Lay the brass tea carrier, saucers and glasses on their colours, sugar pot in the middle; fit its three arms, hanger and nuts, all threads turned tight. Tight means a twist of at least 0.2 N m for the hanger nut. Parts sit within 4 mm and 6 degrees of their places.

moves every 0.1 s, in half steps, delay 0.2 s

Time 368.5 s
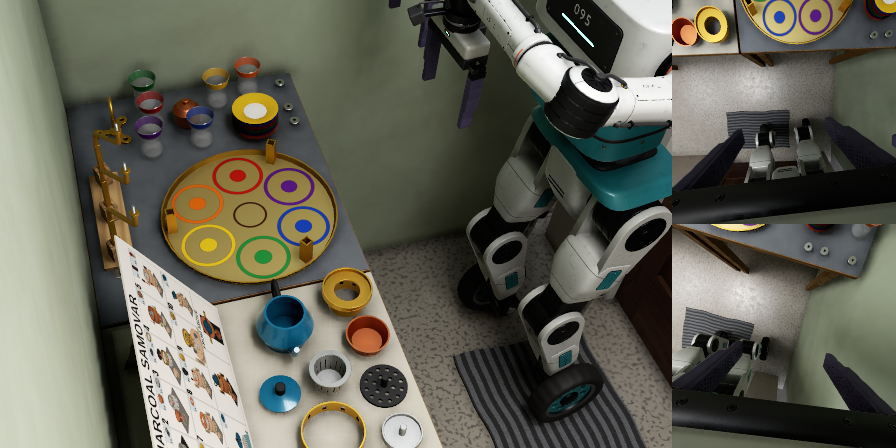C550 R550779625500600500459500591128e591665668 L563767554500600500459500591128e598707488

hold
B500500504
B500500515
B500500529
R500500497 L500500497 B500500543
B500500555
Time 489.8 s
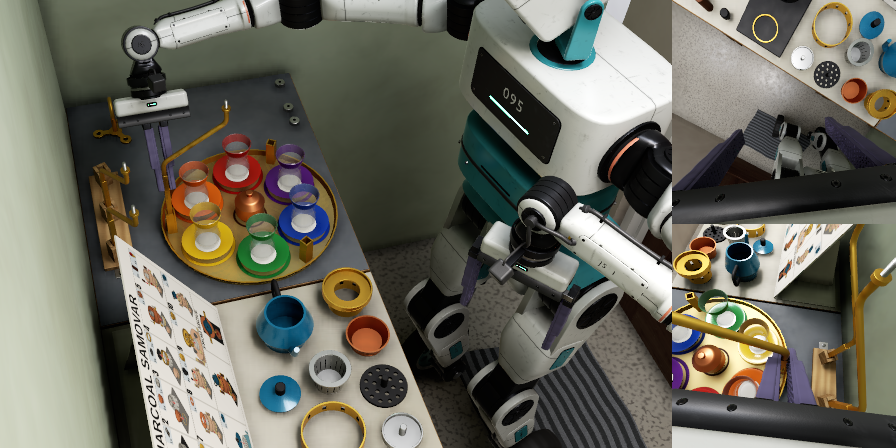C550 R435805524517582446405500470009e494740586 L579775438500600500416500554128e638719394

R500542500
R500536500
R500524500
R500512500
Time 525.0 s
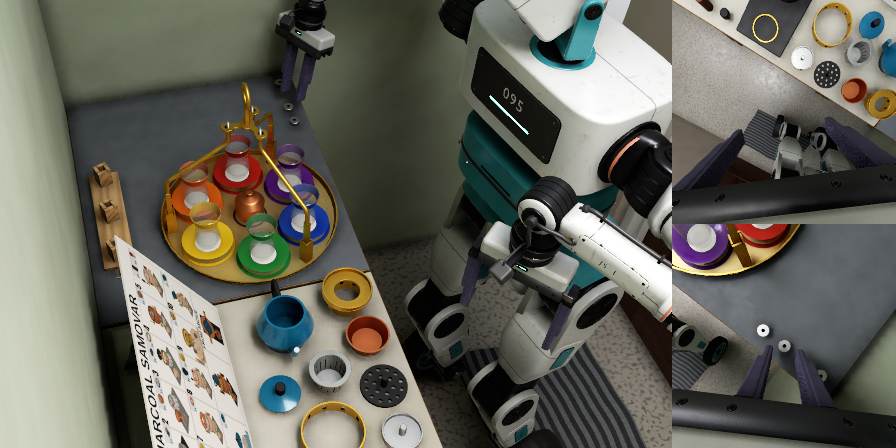C550 R490827621484597482426500567036e574756646 L579775438500600500416500554128e638719394

R496530496
R496534493
R497530494e496512496
R497520497
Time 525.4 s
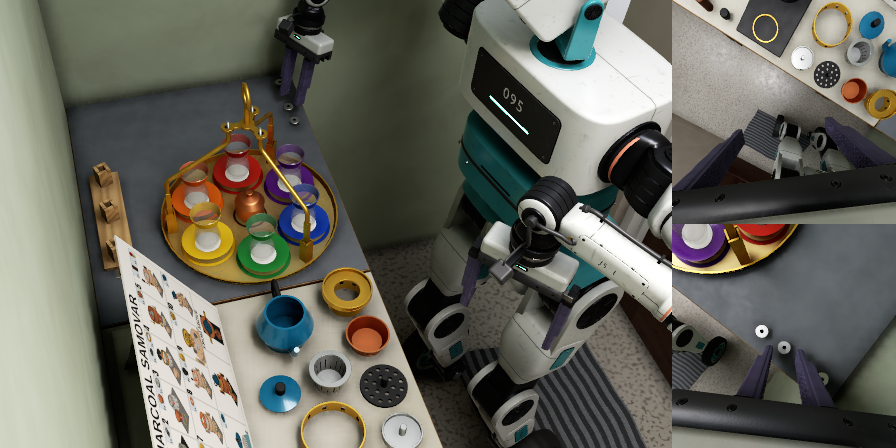C550 R489831620484597482426500567036e573756646 L579775438500600500416500554128e638719394

R499510499
hold
hold
R500500500500500500464
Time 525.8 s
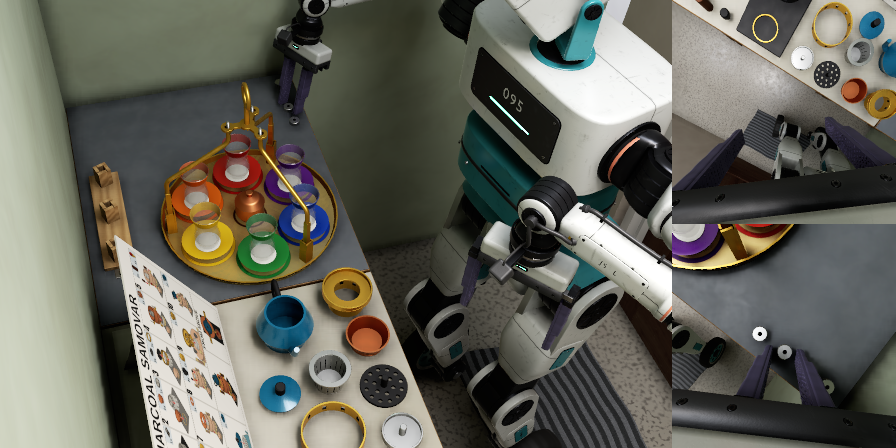C550 R488836620484597482426500567036e572758645 L579775438500600500416500554128e638719394

hold
hold
hold
hold
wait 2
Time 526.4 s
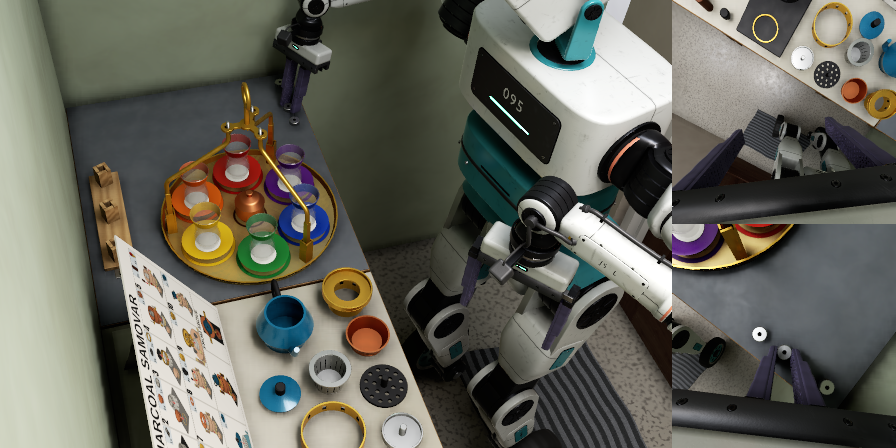C550 R488836620484597482426500567022e572758645 L579775438500600500416500554128e638719394

hold
R500490500
R500474497
R497452483500494500500
R495434468500488500500e485486505
R490424447500480500500e469486504
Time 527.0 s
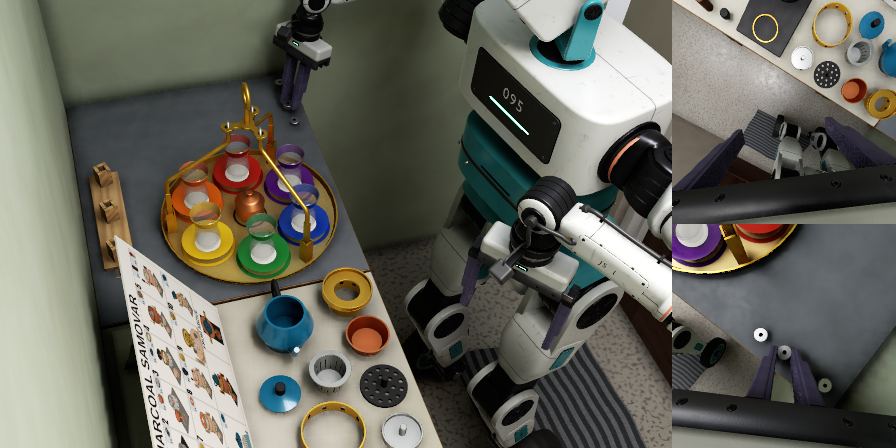C550 R488832619484597482426500567022e572757646 L579775438500600500416500554128e638719394

R488422431500474500500e451482503
R486422424499470499500e442478503
R485420423499470499500e436476500
R485420423500470500500e429472496
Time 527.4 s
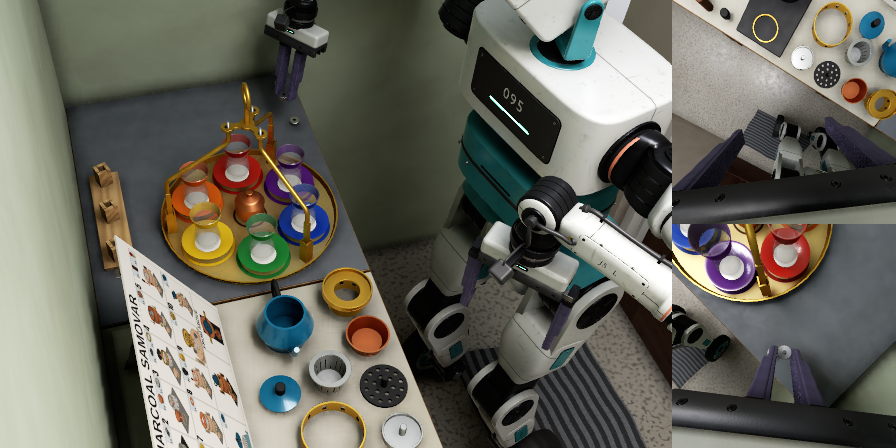C550 R486815607487597480416499554022e566753647 L579775438500600500416500554128e638719394

R485422423500470500500e425466492
R486422421499470499500e422462487
R485420423499470499500
R486420424500470500500
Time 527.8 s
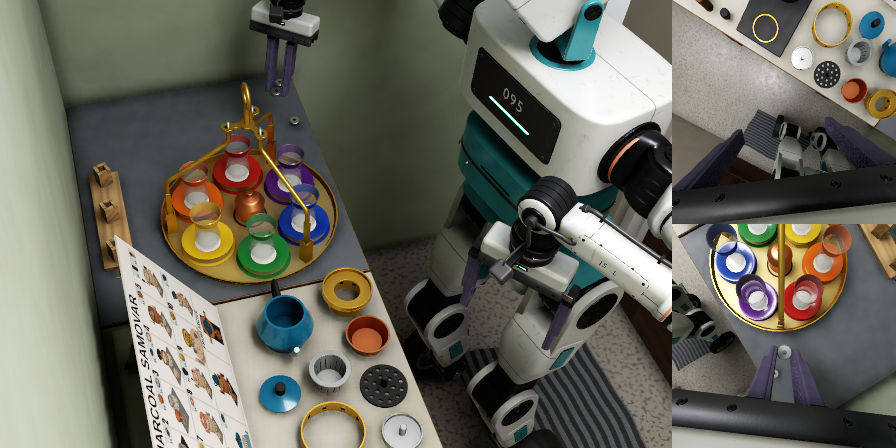C550 R482796588493597478405500531022e546745646 L579775438500600500416500554128e638719394

R486422424499470501500
R485422423497470500500
R486422424499470499500
R485426423500472500500
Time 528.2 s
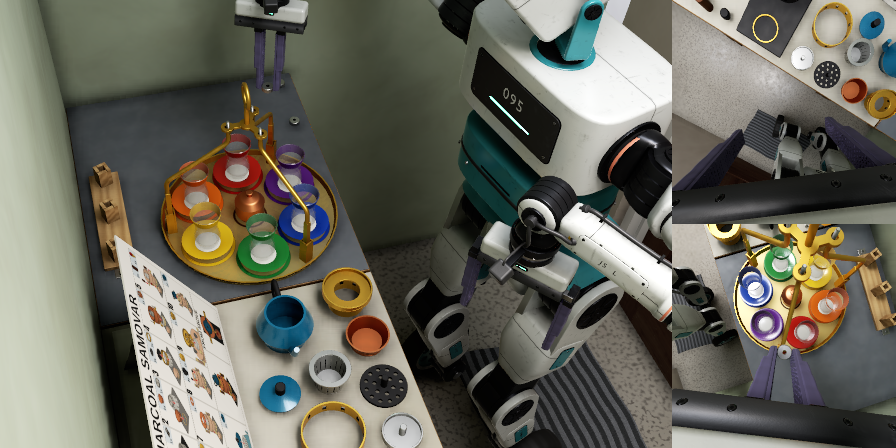C550 R479780573497597477401500511022e534736642 L579775438500600500416500554128e638719394

R485438423499472501500
R487464427499472501500
R488492437499474501500e463456454
R492508456497484500500
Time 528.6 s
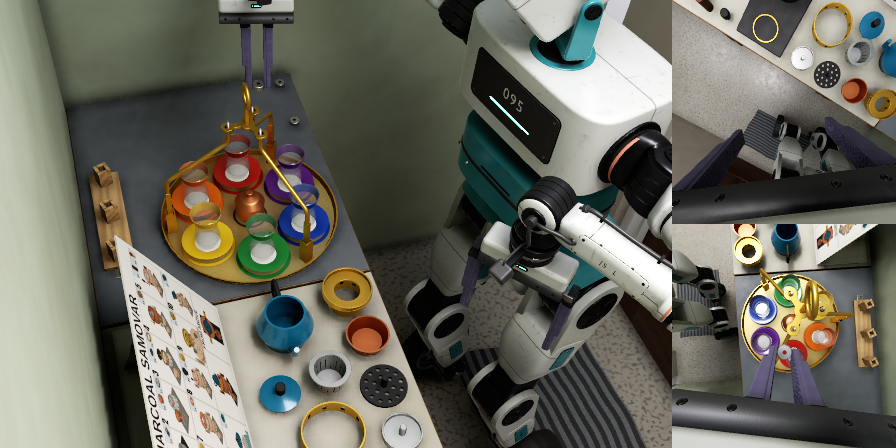C550 R476766556503597477401500489022e519721631 L579775438500600500416500554128e638719394

R495512479497492500500
R498512493
R499504499
hold
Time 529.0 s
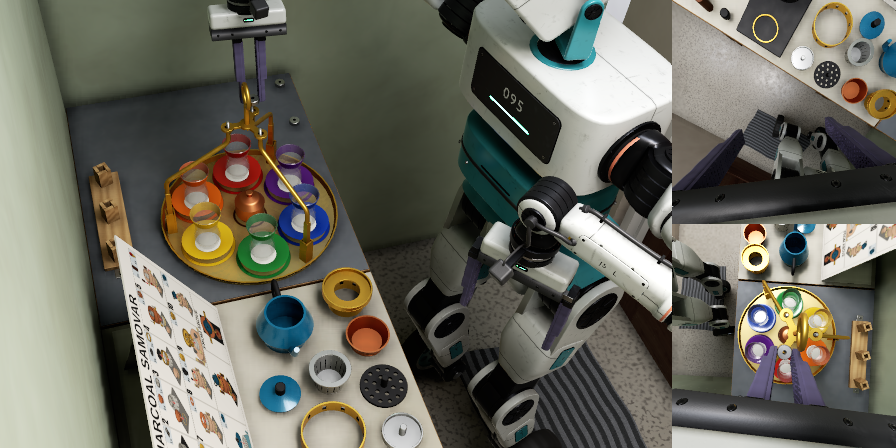C550 R474767548506597476403500478022e513715625 L579775438500600500416500554128e638719394

hold
R499500501
R499502501
R499506501
R499508501
R500508500
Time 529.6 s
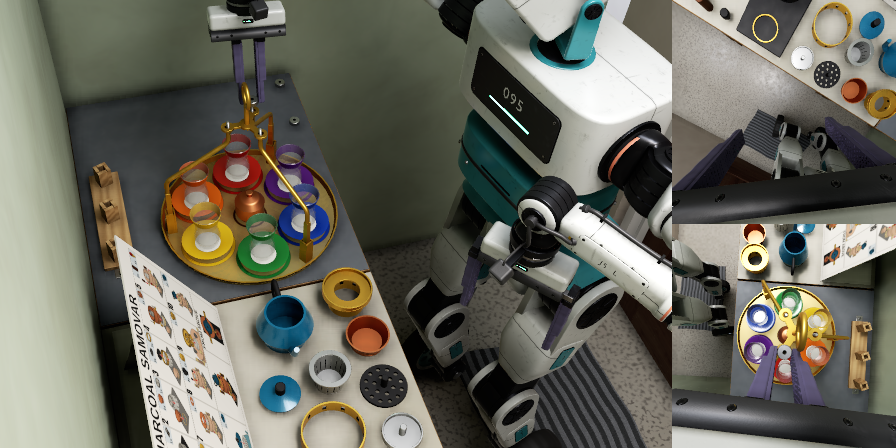C550 R474768548505597476403500478022e513715625 L579775438500600500416500554128e638719394

R500506500
hold
hold
hold
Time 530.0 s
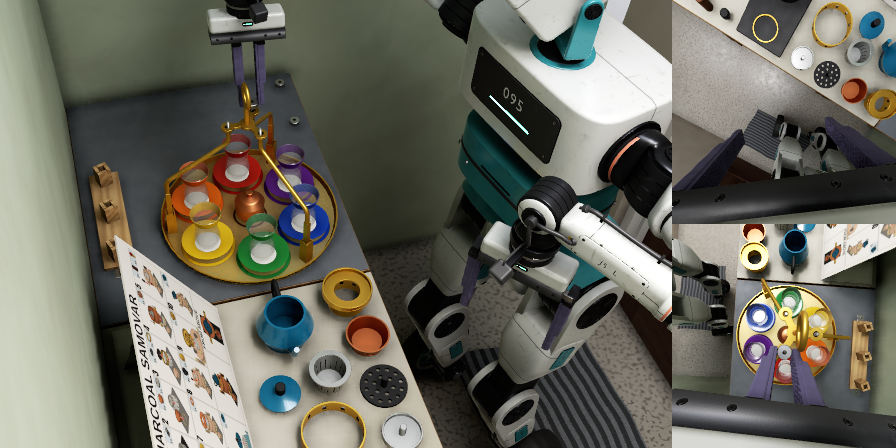C550 R473769548506597476402500478022e513716625 L579775438500600500416500554128e638719394

R500502500
R500506500
R500506500501500501500
R500504500503508500500
R503502500503544500500
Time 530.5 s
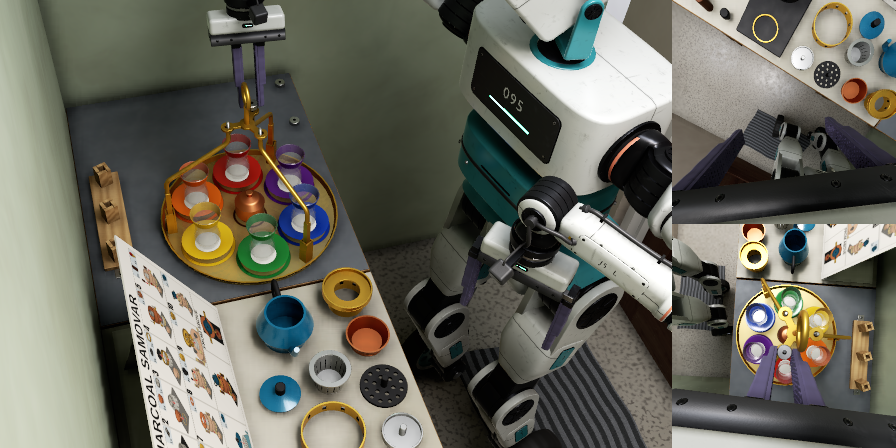C550 R473770548505597476402500478022e513716625 L579775438500600500416500554128e638719394

R504502501500584500500
R504502501500602500500
R503502500500606500500
R504502498501606499500e498488496
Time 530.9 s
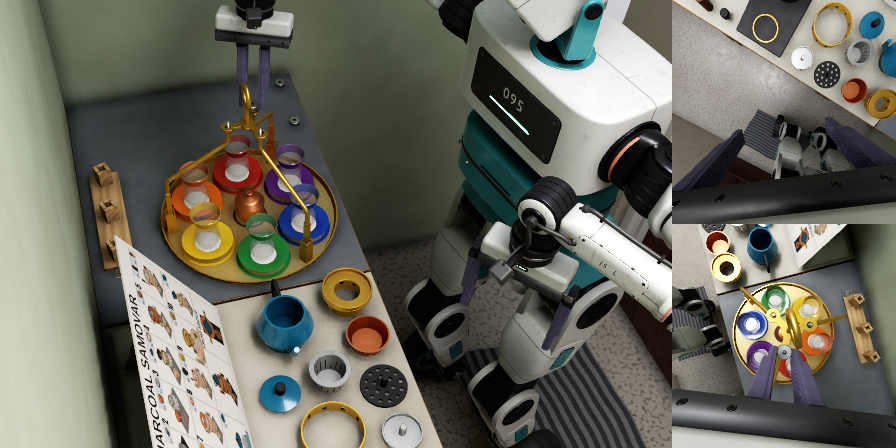C550 R474770548495597477402500520022e515718627 L579775438500600500416500554128e638719394

R504502498500606497500
R503502497499606499500
R503502497499600499510e482468469
R501502499499566499506
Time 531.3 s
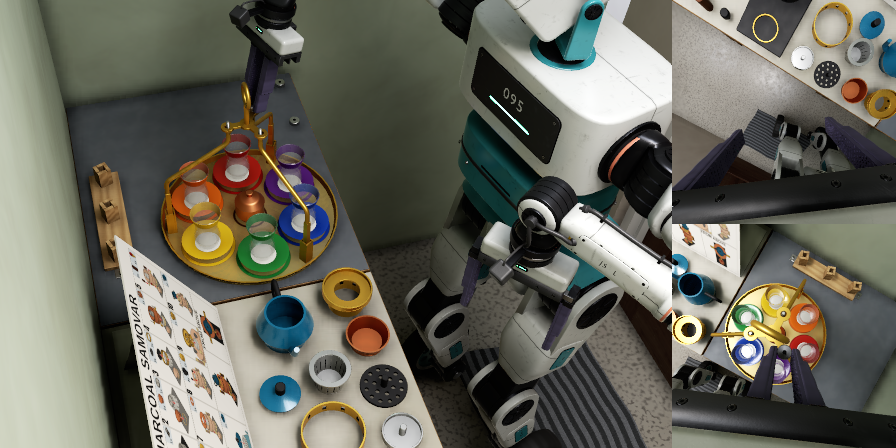C550 R475770548480597487446500584022e515716627 L579775438500600500416500554128e638719394

R500502500500520500500
R499502501499462499500
R499502501499414499500
R497502503500394500500
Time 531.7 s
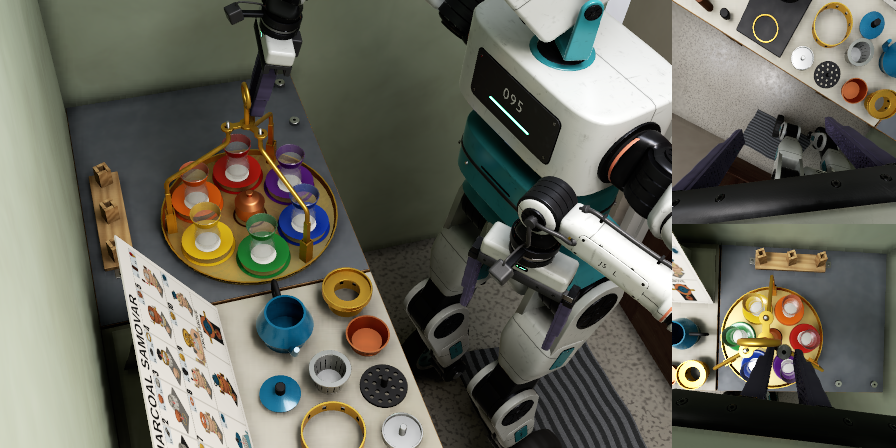C550 R475771547477597495477499597028e512712622 L579775438500600500416500554128e638719394

R497502503500390500500
R496502502500390500500e506508508
R494502503500390500500
R496502502501390501500
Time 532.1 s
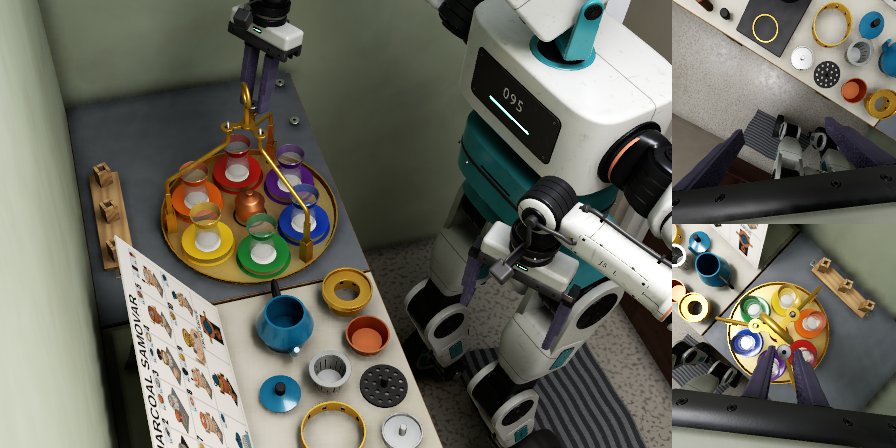C550 R474771548488597480415501553028e515718628 L579775438500600500416500554128e638719394

R497504500501390501500
R496502499500390500500e475480465
R494502497499398501472
R497500497499432501500
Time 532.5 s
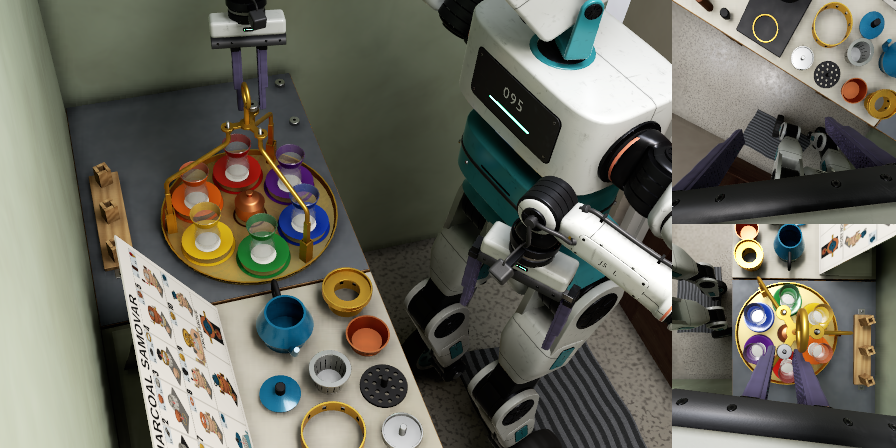C550 R473772548507597478404501473028e513717625 L579775438500600500416500554128e638719394

R500500500500478500500
R501500501501542501500
R503500503500592503500
R504500501499612501500e531514540
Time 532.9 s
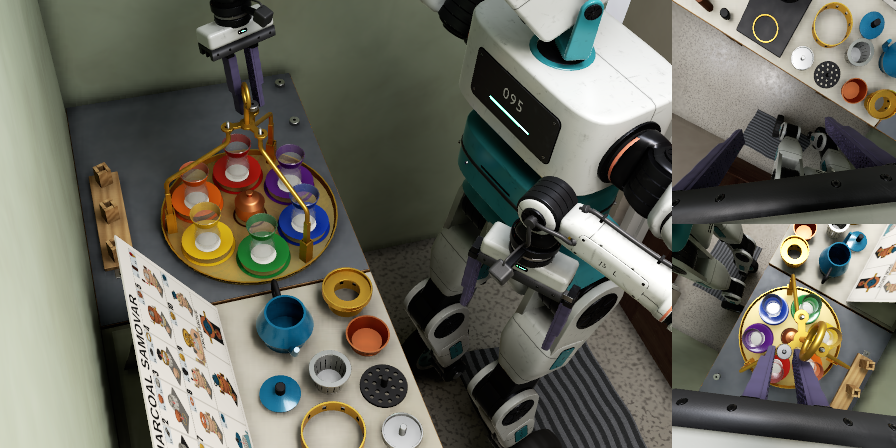C550 R473772548514597481419501442022e509714619 L579775438500600500416500554128e638719394

R506500500500616500500
R504500498500614500500
R503500497499612499500
R503500497499612499500
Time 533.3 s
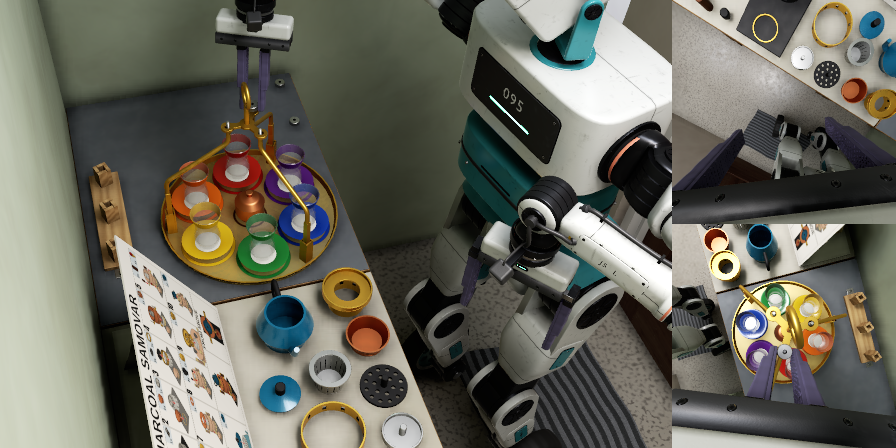C550 R474772548495597478402500521022e515717627 L579775438500600500416500554128e638719394

R504500496500612500500e488474481
R503500494500612500500
R501500496499610499510
R501500496497582500506
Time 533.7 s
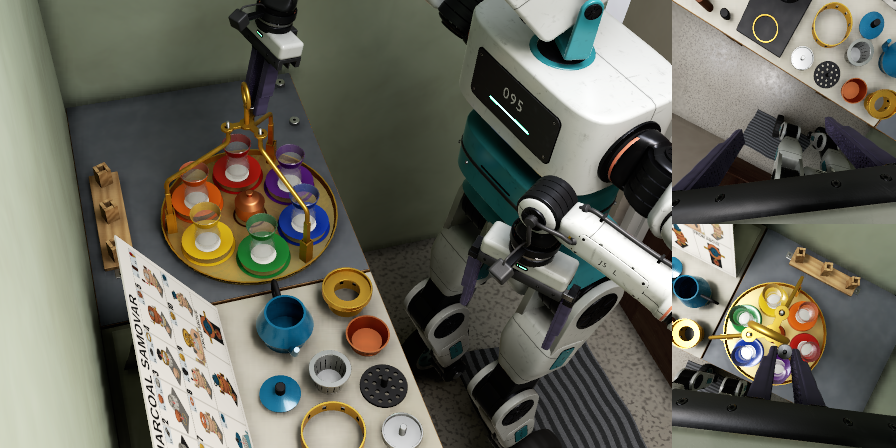C550 R475772548480597489450499587022e514716626 L579775438500600500416500554128e638719394

R500500497499538501500
R500500500500478500500
R499500504499422499500e522524535
R497500506499392499500
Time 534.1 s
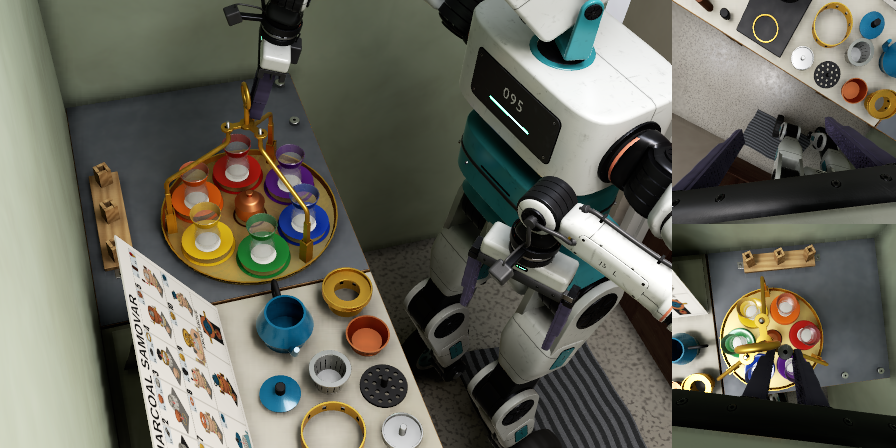C550 R475772547476597499493499600028e510711620 L579775438500600500416500554128e638719394

R497500506500388500500
R497502503500388500500
R496500502500388500500
R496500502500386500500e494492492
